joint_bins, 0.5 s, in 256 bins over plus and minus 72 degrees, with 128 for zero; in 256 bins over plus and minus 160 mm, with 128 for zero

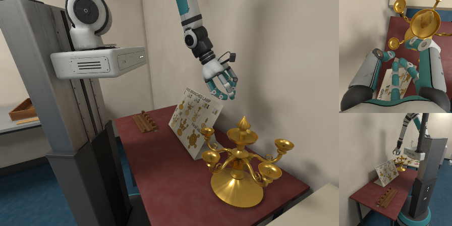R joints -20 29 135 -118 21 -33, 518 83 342, 50 -15 -85, -84 16 -52, 16, tips 0 -16 147, 45 -14 147, 9 13 146, -9 13 146, -45 -14 147. Torso joints 898. Base. Camera 390 -559 544, -16 91 -40, 99 14 -7

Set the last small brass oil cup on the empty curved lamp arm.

done
